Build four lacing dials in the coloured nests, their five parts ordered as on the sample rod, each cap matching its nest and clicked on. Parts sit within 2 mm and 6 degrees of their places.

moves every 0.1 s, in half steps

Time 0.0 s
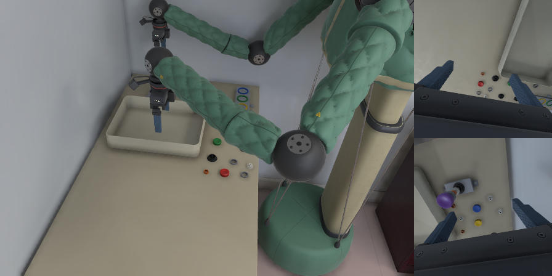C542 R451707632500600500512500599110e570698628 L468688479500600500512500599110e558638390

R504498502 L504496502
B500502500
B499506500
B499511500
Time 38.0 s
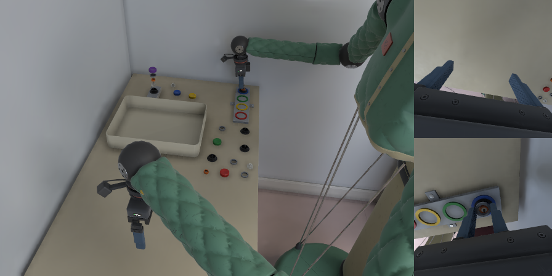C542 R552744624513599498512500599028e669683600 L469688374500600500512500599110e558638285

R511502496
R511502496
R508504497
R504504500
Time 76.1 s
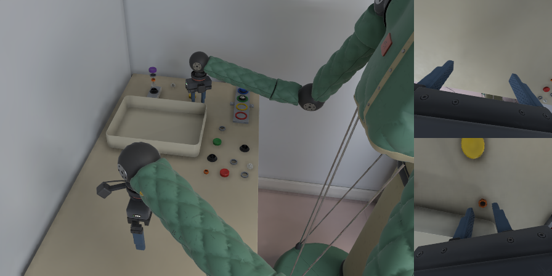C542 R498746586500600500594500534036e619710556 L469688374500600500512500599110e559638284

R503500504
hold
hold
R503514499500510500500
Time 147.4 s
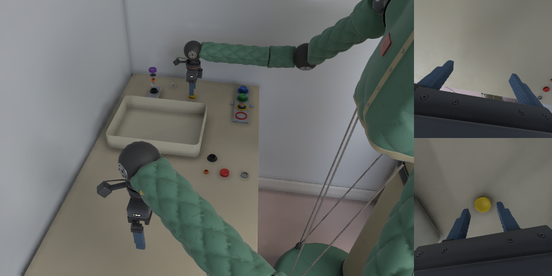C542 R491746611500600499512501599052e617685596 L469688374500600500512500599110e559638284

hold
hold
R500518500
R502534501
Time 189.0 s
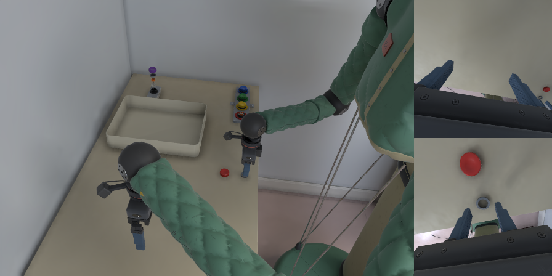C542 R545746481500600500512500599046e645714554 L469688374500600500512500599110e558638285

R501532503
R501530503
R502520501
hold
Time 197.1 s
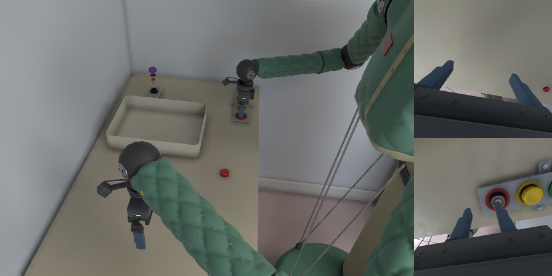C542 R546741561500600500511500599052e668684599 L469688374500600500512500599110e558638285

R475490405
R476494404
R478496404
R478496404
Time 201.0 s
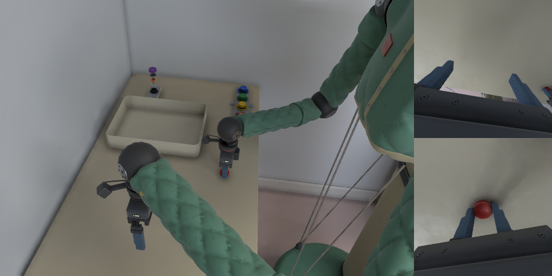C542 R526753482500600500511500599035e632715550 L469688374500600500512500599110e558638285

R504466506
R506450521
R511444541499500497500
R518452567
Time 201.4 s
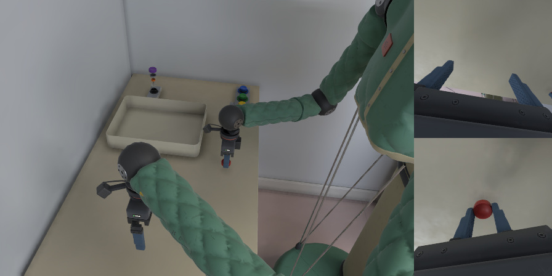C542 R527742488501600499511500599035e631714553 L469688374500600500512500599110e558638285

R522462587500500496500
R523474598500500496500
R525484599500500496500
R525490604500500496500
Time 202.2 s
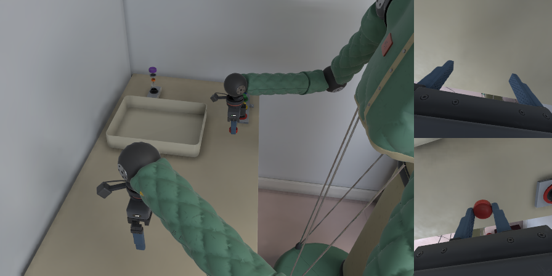C542 R536737532507600499512500599035e647701580 L469688374500600500512500599110e558638285

R526498602500500496500
R525500599500500496500
R525502599500500496500
R522502596500500496500
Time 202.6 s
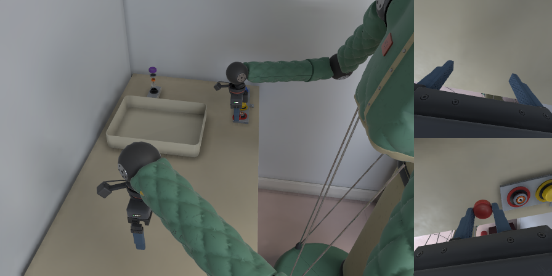C542 R541738554510599498512500599035e655692592 L469688374500600500512500599110e558638285

R521502584
R518502573500500496500
R517504564
R514506549501500498500
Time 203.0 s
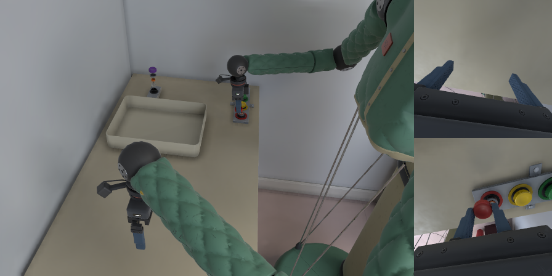C542 R544739569513599498512500599035e660685599 L469688374500600500512500599110e558638285

R511510537501500498500
R512514517
R513518504
hold
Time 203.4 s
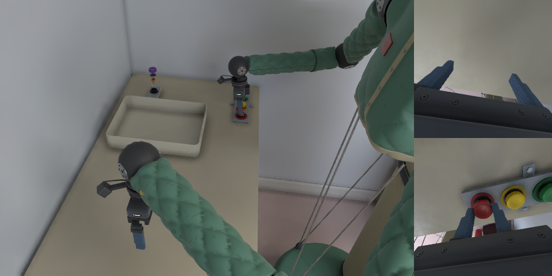C542 R546743573514599498512500599035e663684601 L469688374500600500512500599110e558638285

R503502499
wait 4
R503496499
hold
hold
R501498498
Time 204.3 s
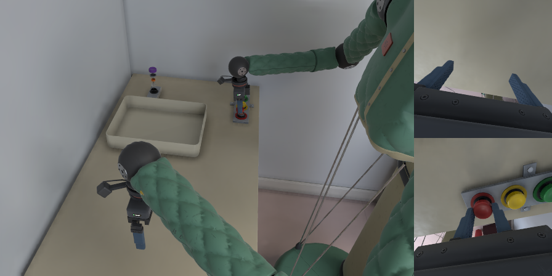C542 R546742572513599498512500599035e663684600 L469688374500600500512500599110e558638285

hold
hold
R504500500
R505504498
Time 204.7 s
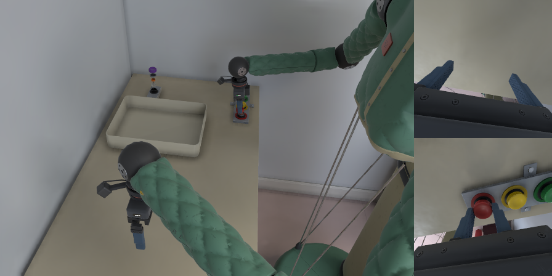C542 R546743572514599498512500599035e663684600 L469688374500600500512500599110e558638285

R505506498
R505508498
R505508498
R504506500
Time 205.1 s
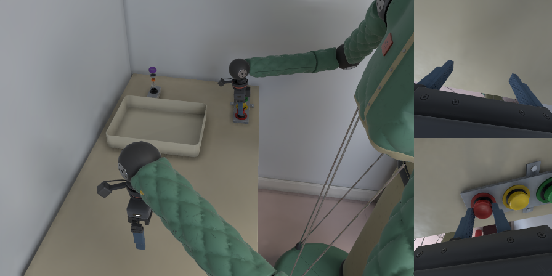C542 R547745572514599498512500599035e663684600 L469688374500600500512500599110e558638285

R504504500
R505502498
R507500499
R507498499
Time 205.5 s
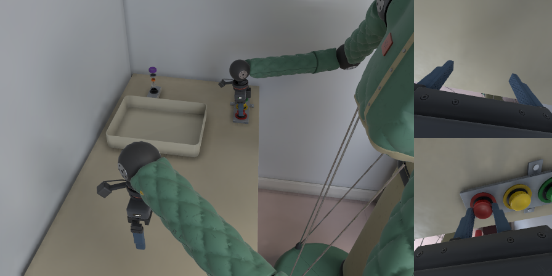C542 R548746572514599499512500599035e664684600 L469688374500600500512500599110e558638285

R507500499500500504500
R504500500502500510500
R502500501501500516500
R500502500502500519500
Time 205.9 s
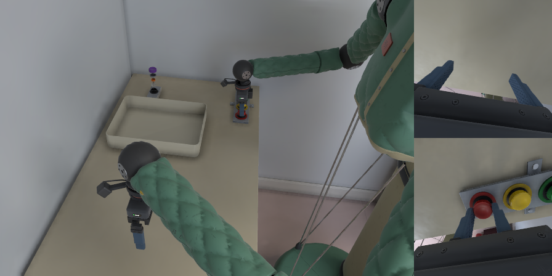C542 R548746572509600499512500599035e668683600 L469688374500600500512500599110e558638285

R503500499501500516500
R502498501501500507500
hold
hold
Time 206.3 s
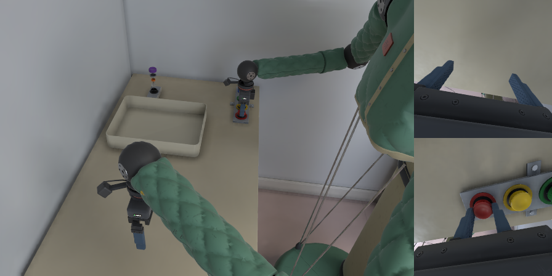C542 R548747572500600500512500599035e672683599 L469688374500600500512500599110e558638285

hold
R501500498
R501502498
R502506501
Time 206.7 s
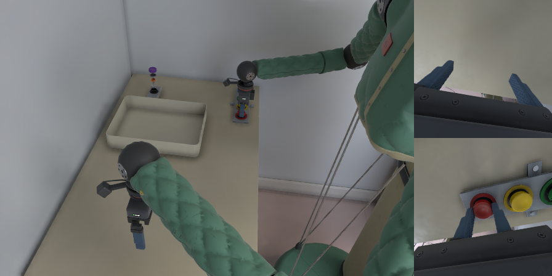C542 R548747572500600500512500599035e671683599 L469688374500600500512500599110e558638285

R503512499
R503518499
R503524499
R503524499
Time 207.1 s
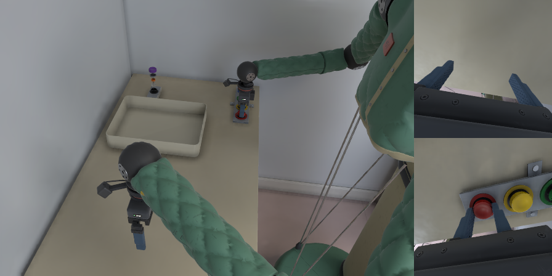C542 R548748572500600500512500599036e671683599 L469688374500600500512500599110e558638285

hold
hold
hold
R504508497
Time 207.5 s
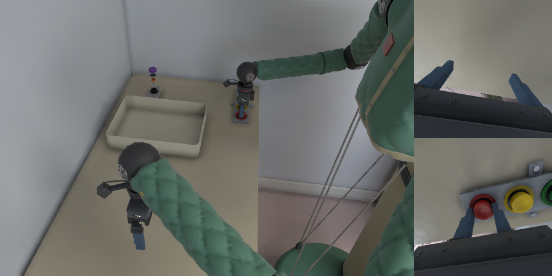C542 R548748572500600500512500599035e671684599 L469688374500600500512500599110e558638285

R504500497499500502510
R504498497499500502509
hold
R503496499
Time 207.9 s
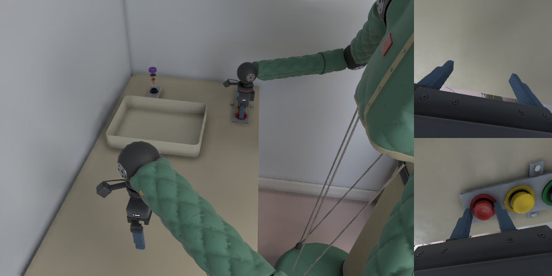C542 R548748571500600500512500599044e672684599 L469688374500600500512500599110e558638285

R503492499
R502478501e489504499
R503462499e489500504
R507444495e491492509
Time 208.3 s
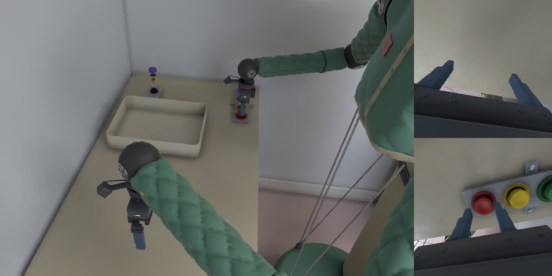C542 R548742571499600500512500599044e672683599 L469688374500600500512500599110e558638285

R512428490500500500536
R522420477
R530420466
R530438466
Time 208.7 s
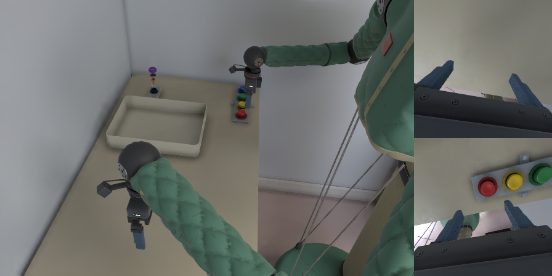C542 R553726566499600500512500599080e674679603 L469688374500600500512500599110e558638285

R526458470
R516480486
R506494496
hold
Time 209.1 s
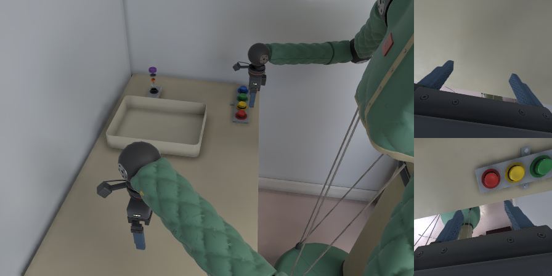C542 R556722563499600500512500599080e676678603 L469688374500600500512500599110e558638285

hold
hold
hold
hold
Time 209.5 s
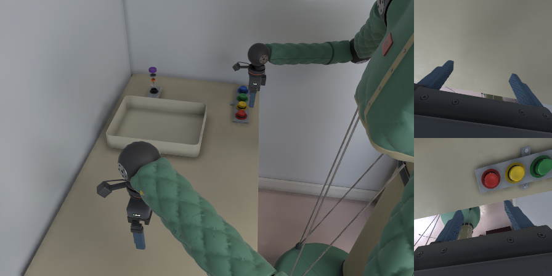C542 R556722563500600500512500599080e676678603 L469688374500600500512500599110e558638285

hold
hold
hold
hold
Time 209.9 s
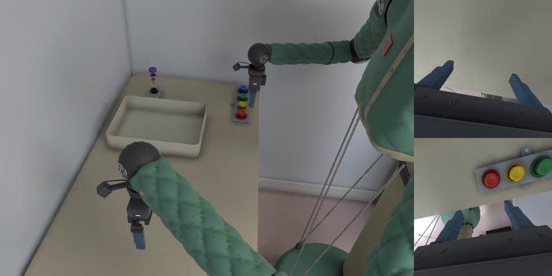C542 R556722563500600500512500599080e676678603 L469688374500600500512500599110e558638285

done
